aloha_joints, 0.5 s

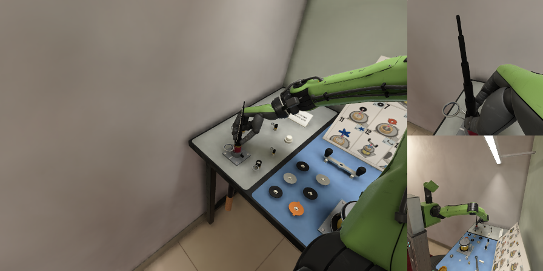R joints -36 113 93 40 127, 462 -357 76, -18 58 -80, 95 31 1, 4, tips 17 33 124, 17 59 124, 7 45 62, -10 43 56. Torso joints 558. Base. Head -27 44. Camera 118 -59 520, 64 -32 -70, -46 -89 -2
[-0.632, 1.967, 1.624, 0.707, 2.212, 0.04, 0.017, 0.033, 0.124, 0.017, 0.059, 0.124, 0.007, 0.045, 0.062, -0.010, 0.043, 0.056, 0.558, 0.000, 0.000, 0.000, -0.479, 0.766]

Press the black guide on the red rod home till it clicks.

[-0.638, 1.965, 1.621, 0.722, 2.224, 0.00, 0.019, 0.066, 0.108, 0.022, 0.029, 0.109, 0.007, 0.045, 0.063, -0.010, 0.043, 0.056, 0.558, 0.000, 0.000, 0.000, -0.479, 0.766]
